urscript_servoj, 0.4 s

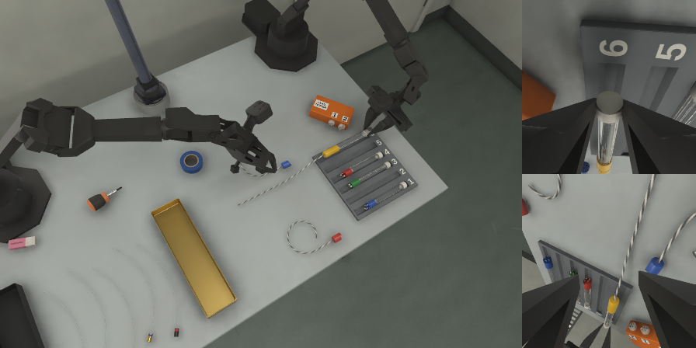R joints 60 43 53 -8 45 -37, 417 102 938, 40 49 -77, -87 -5 -49, 39. L joints -8 23 99 31 69 -119, 470 431 864, -6 -50 -86, 99 -12 0, 17. Camera 738 -234 1812, -32 31 -89, 61 79 6
servoj([1.0427, 0.7481, 0.9295, -0.1439, 0.7855, -0.6477]) # right
rq_move(104) # right
servoj([-0.1459, 0.4050, 1.7293, 0.5425, 1.2125, -2.0856]) # left
rq_move(189) # left

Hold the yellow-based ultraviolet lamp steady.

servoj([-0.0548, 0.2938, 1.7621, 0.5536, 1.2079, -1.9365]) # left
rq_move(228) # left
